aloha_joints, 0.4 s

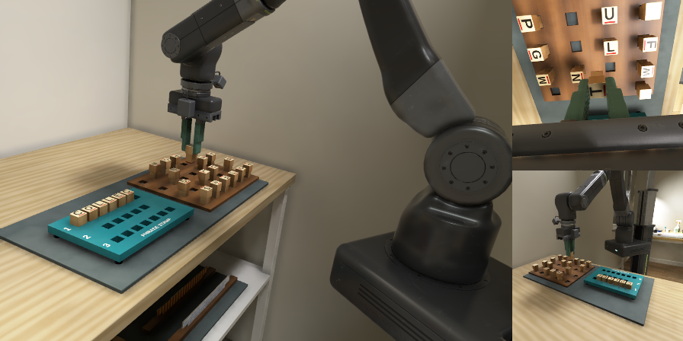R joints -30 47 78 0 55 -93, 567 221 113, 0 0 -100, -84 -55 0, 19. Torso joints 470. Base. Camera -258 613 403, 77 -54 -34, -53 -84 13
[-0.529, 0.814, 1.358, -0.004, 0.965, -1.616, 0.17, 0.470, 0.000, 0.000, 0.000]

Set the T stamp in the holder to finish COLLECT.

[-0.727, 0.846, 1.309, 0.001, 0.982, -1.422, 0.00, 0.470, 0.000, 0.000, 0.000]
